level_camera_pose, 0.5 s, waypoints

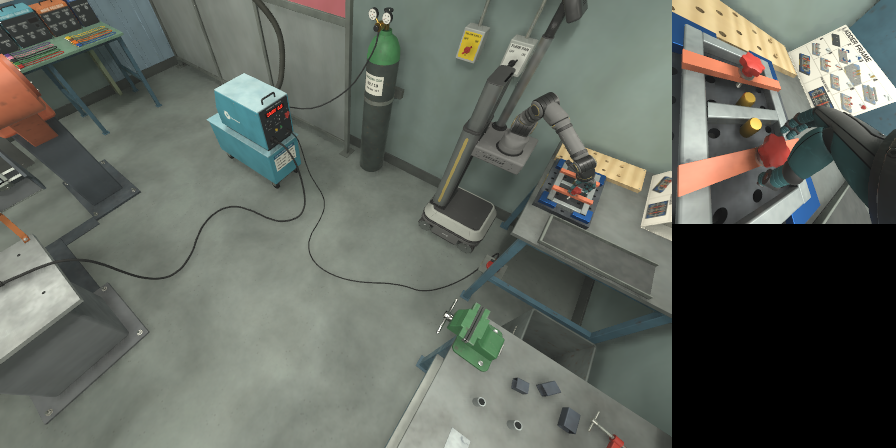R 1159 1055 903, 0 100 -1, 100 0 2, 61, tips 12 2 104, 18 76 106, 4 75 105. Base. Camera 1325, -1 83 56, 100 2 0
R790764476500600499600500502061t500500500i500500500m500500500 B500500500

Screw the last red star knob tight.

R789764476500600500600500490053t501507500i500497500m500495500
